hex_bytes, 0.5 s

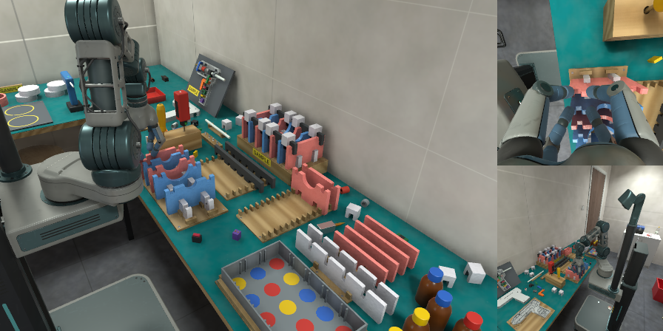R -326 584 1030, 0 100 0, 97 0 -25, 37, tips 0 -28 157, 28 0 157, 0 28 157, -29 0 158. Base. Camera 699, 0 53 85, 100 -1 0

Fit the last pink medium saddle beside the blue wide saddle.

8A6D3D7357F8803C51C57800800800800800800800800800800800800800800800
